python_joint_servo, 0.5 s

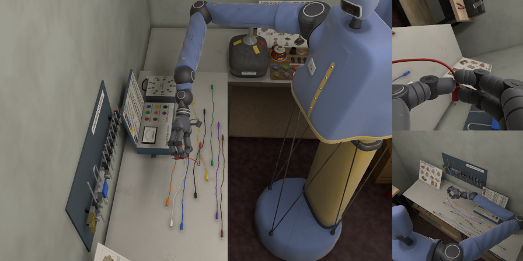R joints 72 45 -88 115 -21 -3 98, 748 87 1148, 26 87 -42, 50 25 83, 0, tips 0 -14 160, 15 4 159, -15 11 161. Torso joints 864. Base. Camera 898 1048 2503, -14 -62 -77, -97 24 -2
arm.servo_j([1.260, 0.788, -1.529, 2.004, -0.365, -0.052, 1.710])
arm.gripper.move(0.000)
arm.move_thumb(0.000, -0.014, 0.160)
arm.move_index(0.015, 0.004, 0.159)
arm.move_middle(-0.015, 0.011, 0.161)
torso.move(0.864)
base.move(0.000, 0.000, 0.000)

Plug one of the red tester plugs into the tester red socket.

arm.servo_j([1.116, 0.751, -1.383, 2.036, -0.136, -0.151, 2.118])
arm.gripper.move(0.001)
arm.move_thumb(0.000, 0.001, 0.149)
arm.move_index(0.015, -0.006, 0.153)
arm.move_middle(-0.015, -0.004, 0.153)
